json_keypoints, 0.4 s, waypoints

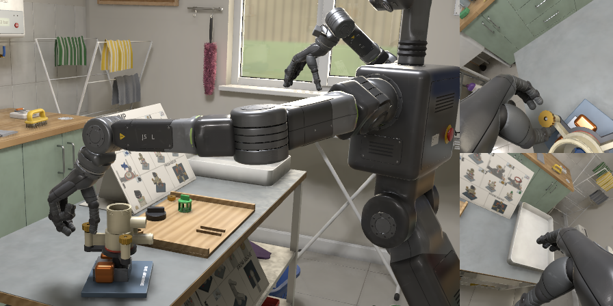R 392 -190 370, 0 0 -100, 100 0 0, 96, tips 15 -12 123, 21 106 124, 4 106 125, -13 107 122, -28 104 102. L 411 651 125, -11 -9 -99, -90 -40 14, 37, tips 16 -18 125, 24 -71 125, 6 -70 125, -10 -41 66, -22 -40 59. Base. Camera -451 1283 539, 59 -77 -23, -79 -61 4
{"right": {"points": [391.9, -189.7, 490.0, 333.7, -189.8, 370.0, 449.7, -189.8, 369.9], "thumb": [14.9, -12.0, 123.1], "index": [21.1, 105.6, 124.2], "middle": [3.9, 106.3, 125.3], "ring": [-12.5, 106.7, 121.6], "little": [-28.1, 104.4, 102.2]}, "left": {"points": [424.0, 662.0, 243.7, 384.7, 639.3, 129.0, 436.6, 662.4, 121.0], "thumb": [15.5, -18.2, 124.9], "index": [24.0, -70.7, 125.0], "middle": [6.3, -70.3, 125.1], "ring": [-9.9, -40.7, 65.9], "little": [-21.5, -39.5, 59.2]}, "base": [0.0, 0.0, 0.000]}

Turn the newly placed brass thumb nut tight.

{"right": {"points": [392.2, -189.6, 489.8, 334.0, -189.6, 369.9, 450.0, -189.6, 369.7]}, "left": {"points": [445.2, 668.0, 243.5, 408.9, 646.7, 128.3, 454.7, 667.0, 121.3], "thumb": [13.6, -24.4, 123.7], "index": [24.0, -70.8, 125.0], "middle": [6.3, -70.4, 125.1], "ring": [-9.9, -40.6, 65.1], "little": [-20.9, -39.6, 58.6]}, "base": [0.0, 0.3, 0.000]}
